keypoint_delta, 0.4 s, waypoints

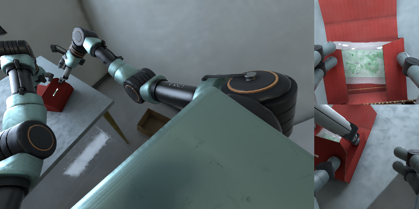R -457 479 449, -74 65 -20, -26 0 97, 76, tips 0 -47 145, 12 46 147, -12 46 147. L -520 500 363, -33 94 5, 27 4 96, 86, tips 0 52 145, 12 -51 147, -12 -51 146. Base. Camera 1336, 0 87 50, 100 0 0

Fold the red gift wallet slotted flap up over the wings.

R497505501499500506501499497t500502500i500499500m500500500 L500501500500501500500500500t500500500i500499500m500499500 B500500500
